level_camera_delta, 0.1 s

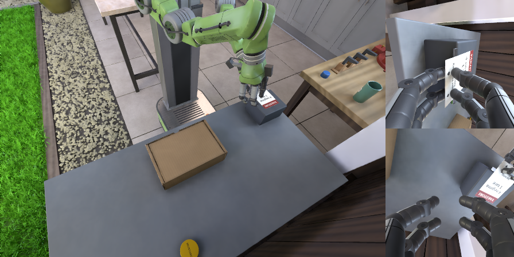R 222 460 422, 28 96 -9, 54 -8 84, 28, tips 19 -22 146, 18 22 147, -18 22 147, -18 -22 146. L 298 571 573, 38 53 -76, 24 -85 -47, 1, tips 18 9 147, 18 -8 147, -18 -8 147, -18 9 147. Base. Camera 1449, 2 85 53, 100 -2 0

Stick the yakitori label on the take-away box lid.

R500500500500500500499t500500500i500500499m500500500r500500500 L500500500500500500499t501490495i500513494m500512494r500485493 B500500500
